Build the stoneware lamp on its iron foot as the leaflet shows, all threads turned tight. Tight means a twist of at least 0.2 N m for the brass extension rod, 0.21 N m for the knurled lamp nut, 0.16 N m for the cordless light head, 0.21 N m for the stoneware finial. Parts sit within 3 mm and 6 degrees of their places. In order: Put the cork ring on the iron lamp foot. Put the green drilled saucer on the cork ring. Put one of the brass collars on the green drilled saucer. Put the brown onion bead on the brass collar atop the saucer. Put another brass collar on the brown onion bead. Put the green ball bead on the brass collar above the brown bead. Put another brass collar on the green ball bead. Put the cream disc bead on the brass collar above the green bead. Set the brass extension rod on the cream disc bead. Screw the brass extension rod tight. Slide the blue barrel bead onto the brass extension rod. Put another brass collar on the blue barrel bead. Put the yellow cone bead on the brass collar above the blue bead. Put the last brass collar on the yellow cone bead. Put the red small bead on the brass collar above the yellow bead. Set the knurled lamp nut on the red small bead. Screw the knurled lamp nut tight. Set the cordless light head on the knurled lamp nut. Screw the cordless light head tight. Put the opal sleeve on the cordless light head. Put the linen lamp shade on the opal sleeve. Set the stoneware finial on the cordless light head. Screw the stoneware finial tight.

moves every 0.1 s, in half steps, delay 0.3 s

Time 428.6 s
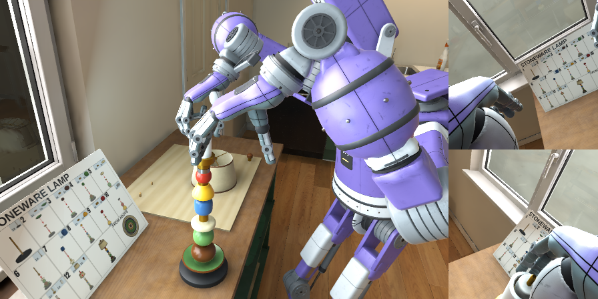C527 R493576420506598479403500477046t515516625i524577625m506577625r490540565e510530512 L509563366499600500600501491096t515512623i521394624m504394625r487393622e578570342

R500448500e515472494
R500460500t500501500
R500480500
hold
R500500500
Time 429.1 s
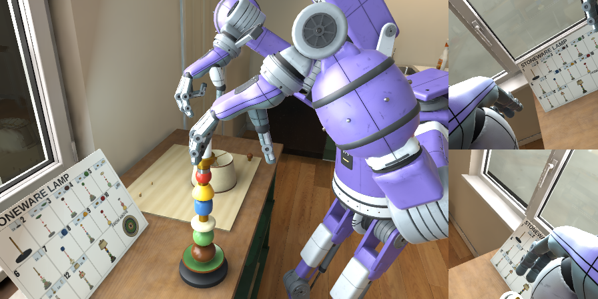C527 R493562420505598479403500477047t515516625i524577625m506577625r490540566e513524512 L509563366500600500600500491096t515512623i521394624m504394625r487393622e579569342

hold
R500502504t500503500i500497500m500497500
R498518529499490502500t500505500i500495500m500495500
R498536556498480503500t500505500i500495500m500495500
R497548579500474504500t500505500i500495500m500495500
R497552588500470504500t500502500i500499500m500499500e511556607
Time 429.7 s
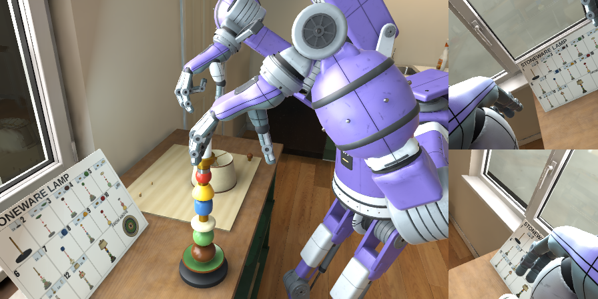C527 R494561421505598479403500476043t515518625i524575625m506576625r490540566e513524512 L509563366499600500600501491096t515512623i521394624m504394625r487393622e578570342

R498556590499470506500t500506499i499497500m500497499r500500499e525558612
R497558592499470506500t500501500i500499500m500499500r500500501e537564610
R499558593500468504500t500505499i500497499m500497499r500500499e547566604
R498560595500468504500t500499500i501500500m500499500r500500501e559566599
R497556592500468504500i500501500
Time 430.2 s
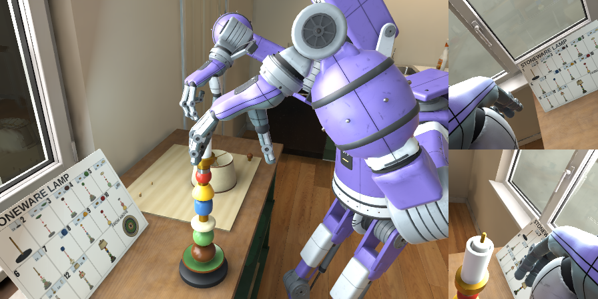C527 R493575443505598479413494451030t515525624i523570625m506570625r490540565e515537538 L509563366499600500600501491096t515512623i521394624m504394625r487393622e578570342

R498556590500468504500m500501501
R498558590500470504500
R496558594499468506500
R498558595499468506500
R497556592501468507500
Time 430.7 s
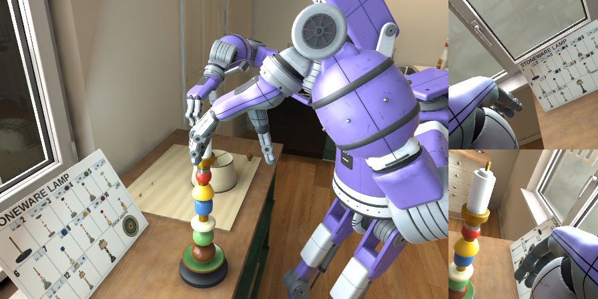C527 R492591469506598480432490428030t515525624i524569625m506569625r490540566e531554564 L509563366500600500600500491096t515512623i521394624m504394625r487393622e579570342

R497558592501468507500
R497558592501468507500
R498558595502466505500
R498558595500466504500
R497558592499468506500e511510501
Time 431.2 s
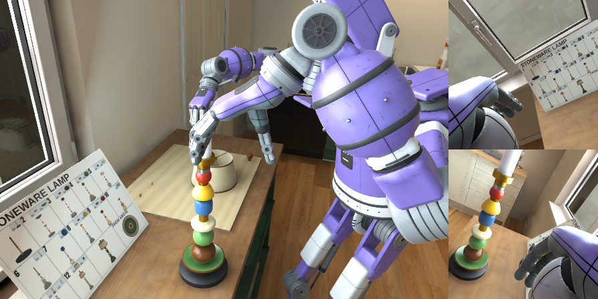C527 R491607494506598481456485411030t515524624i524570625m506570626r490540566e550563575 L509563366499600500600501491096t515512623i521394624m504394625r487393622e579570342

R495558591501468507500e501508498
R497558592501468507500e490504494
R498554590501468507500e479500493
R497558592502466505500
R497560592502466505500
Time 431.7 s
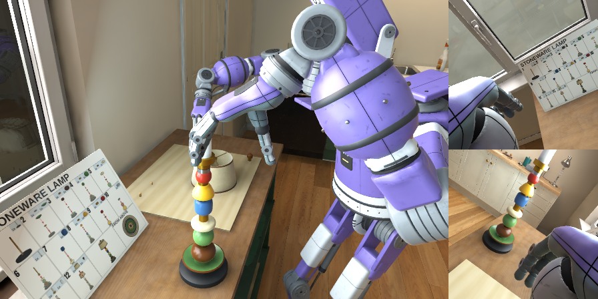C527 R490622520506598481486482403030t515524624i524570625m506570626r490540566e555565577 L509563366499600500600501491096t515512623i521394624m504394625r487393622e578570342

R497558592501468507500
R498556590501470507500
R497548576502474505500
R496536553503480504500
R499520527503488502500
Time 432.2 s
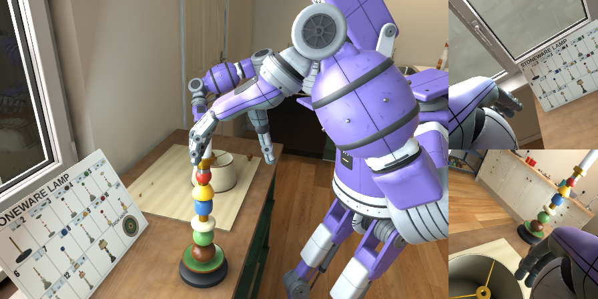C527 R489638546505598482516481403030t515524624i524570625m506570626r490540566e546566574 L509563366499600500600501491096t515512623i521394624m504394625r487393622e578570342

hold
R500500500
hold
R502504501500500500500
R510520506
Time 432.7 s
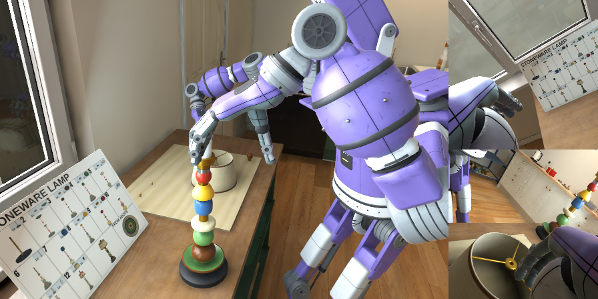C527 R489644556505598483529482406030t515524624i524570625m506570626r490540566e538569568 L509563366499600500600501491096t515512623i521394624m504394625r487393622e578570342

R520538509
R515550506
R506552501
R500544500e485530485
R500532500e491528491
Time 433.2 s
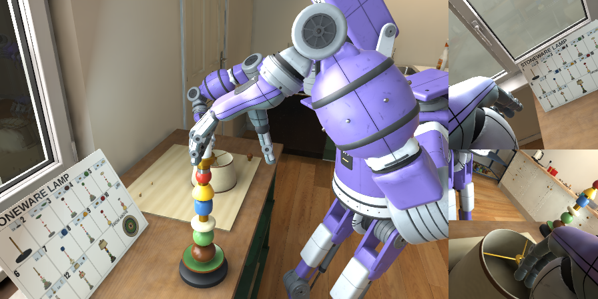C527 R492650557505598483529482406030t515524624i524570625m506570626r490540566e538570568 L509563366499600500600501491096t515512623i521394624m504394625r487393622e578570342

R502518501
hold
hold
hold
Rt500502500i500498500m500497499
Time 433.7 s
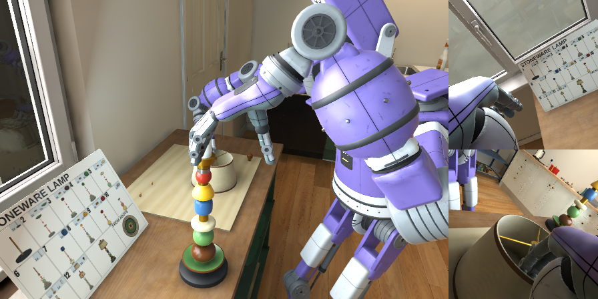C527 R492659557505598483529482406030t515524624i524570625m506570626r490540566e535577565 L509563366499600500600501491096t515512623i521394624m504394625r487393622e578570342

Rt500504500i500496500m500494499
Rt500504500m500495500
Rt500504500i500496500m500496500
Rt500504500i500496500m500496500
Ri500496500m500495500
Rt500503500i500496500m500496500
Rt500504500i500496500m500496500
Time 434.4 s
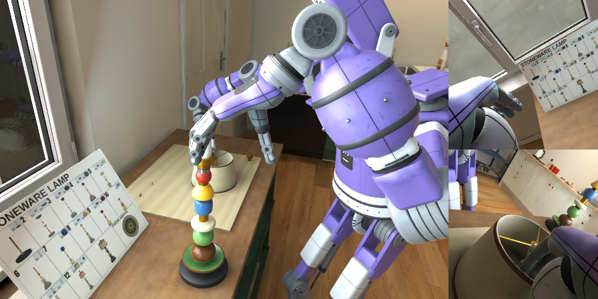C527 R492659557505598483529482406021t515529624i524565625m506564625r490540566e535577565 L509563366499600500600501491096t515512623i521394624m504394625r487393622e578570342

Ri500496500m500495500
Rt500504500i500495500
Rt500504500i500495500m500495500
Rt500504500i500495500m500495500
Rt500499500i500495500m501500500
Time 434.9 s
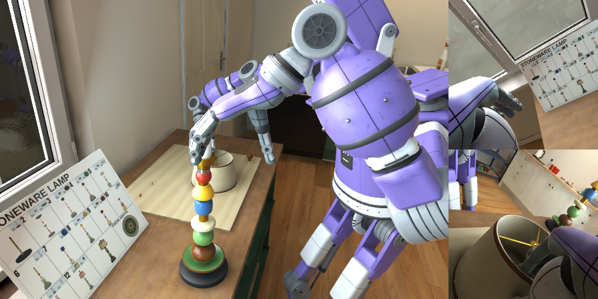C527 R492659557505598483529482406009t515534624i524559625m506557625r490540566e535577565 L509563366499600500600501491096t515512623i521394624m504394625r487393622e578570342

Rt500504498i499499499m500498498
Rt501512496i499497498m499494497r500500497
Rt502519493i498494496m499491495
Rt502519493i498493497m499490495r500500497
Ri498492497r500500497
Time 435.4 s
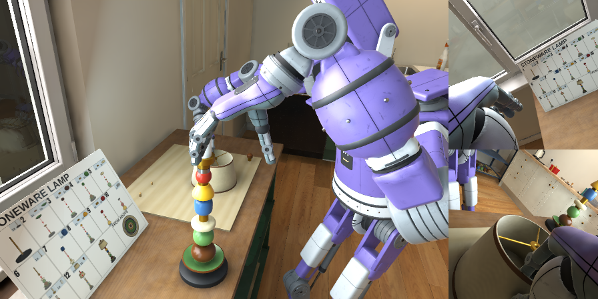C527 R492659557505598483529482406003t515536624i524553626m507554625r490540566e535576565 L509563366499600500600501491096t515512623i521394624m504394625r487393622e578570342

Rt502517494r500500497
Rr500500497
Rr500500497
Rr500497499
hold
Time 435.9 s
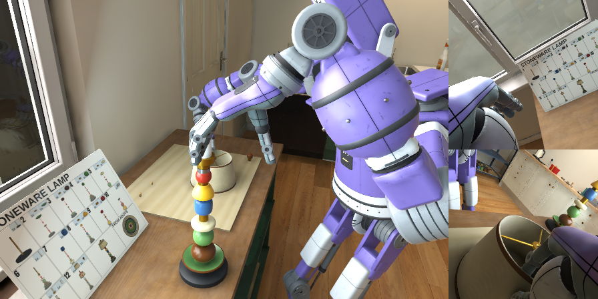C527 R492659557505598483529483406000t515539624i523553625m506554625r490540561e535577565 L509563366499600500600501491096t515512623i521394624m504394625r487393622e578570342

hold
Rr500499501
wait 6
R501468498
R499434493
R497414476
R498410455
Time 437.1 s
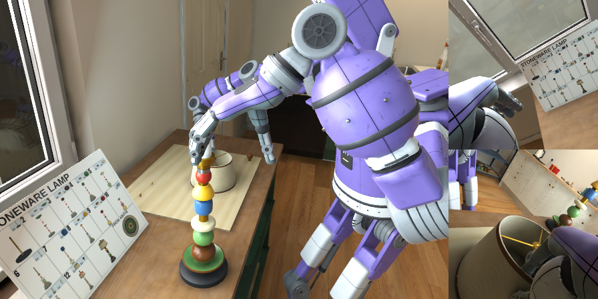C527 R492659557505598483529483406000t515539624i523553625m506554625r490537560e535577565 L509563366499600500600501491096t515512623i521394624m504394625r487393622e578570342

R495410442
R494414437
R494414437
R496416438498502499500
R495414435
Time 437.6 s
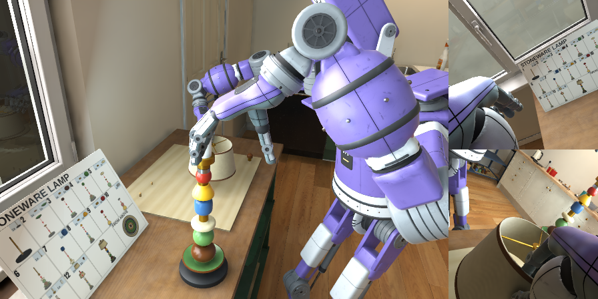C527 R491637548505599484529483406000t516539624i523554625m506554625r490537560e545567573 L509563366500600500600500491096t515512623i521394624m504394625r487393622e578570342

R495414435
R494414437
R493412434498502499500
R494418437
R494416437
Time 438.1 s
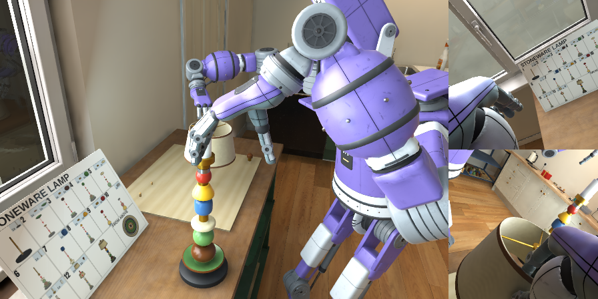C527 R490614531505599484528484405000t516539624i523554625m506554625r490537560e548563574 L509563366500600500600500491096t515512623i521394624m504394625r487393622e578570342

R494416437
R495414435e465484481
R494416437498502499500e463476477
R494414437
R494414437
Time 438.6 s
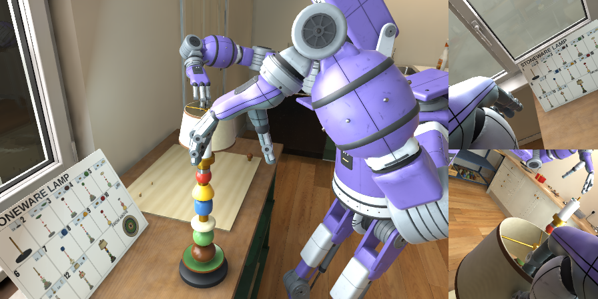C527 R488590513505599484527483405000t516539624i523554625m506553625r490537560e541561571 L509563366500600500600500491096t515512623i521394624m504394625r487393622e578570342

R494416437
R495416435
R496416434499502502500
R495420431e460454448
R493426425498502499500e463454443
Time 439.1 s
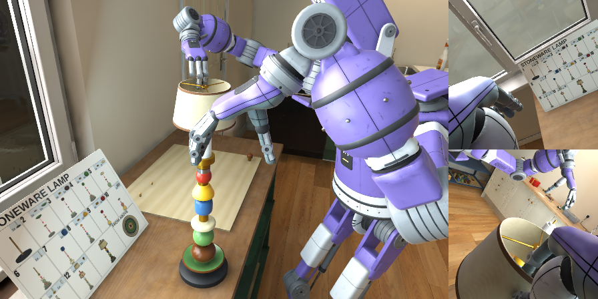C527 R487566496505599484526483405000t516539624i523554625m506553625r490537560e530554562 L509563366499600500600500491096t515512623i521394624m504394625r487393622e578570342

R493438414e465456439
R491454406
R491468401499502502500
R491480397 L500498500500500500500
R492504399
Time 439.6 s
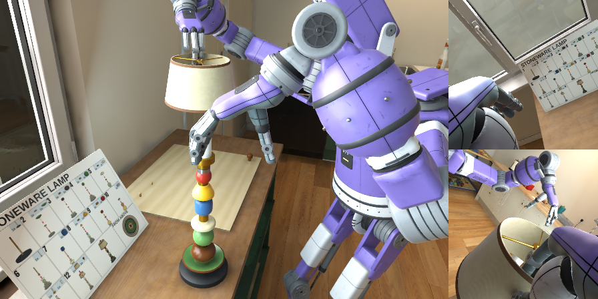C527 R486546475505598483525483405000t516539624i523554625m506553625r490537560e519542547 L509563366499600500600501491096t515512623i521394624m504394625r487393622e579569342

R493522402e478496442 L500500500
R493544418e485504462
R493564439
R496580461
R499584481
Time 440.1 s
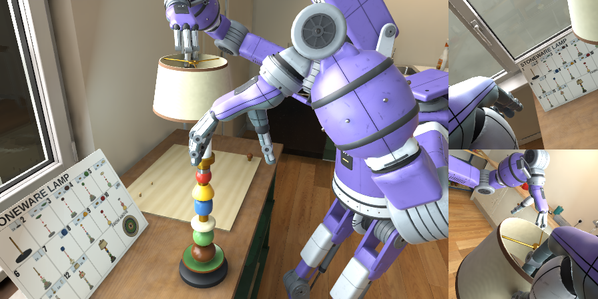C527 R483543448505599484524483404000t516539624i523554625m506553625r490537560e511537527 L509563366500600500600500491096t515512623i521394624m504394625r487393622e578570342

R498574495498502499500
R500560500
R502534501
R500510500
hold
